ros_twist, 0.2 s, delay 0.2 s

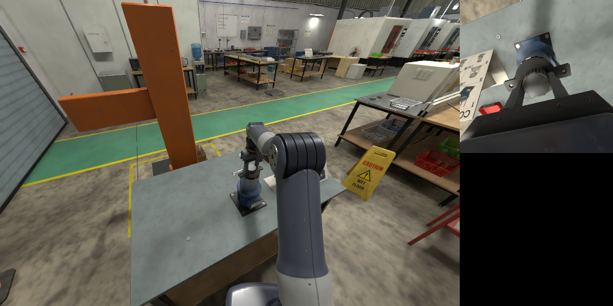R 610 94 1032, 0 0 -100, -51 86 0, 50. Base. Camera 28 160 1580, 79 6 -61, 8 -100 0

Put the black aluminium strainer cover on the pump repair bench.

twist: {linear: {x: -0.026, y: 0.082, z: 0.135}, angular: {x: 0.00, y: 0.00, z: 0.00}}
gripper: {position: 0.040}
cmd_vel: {linear: {x: 0.000, y: 0.000}, angular: {z: 0.00}}
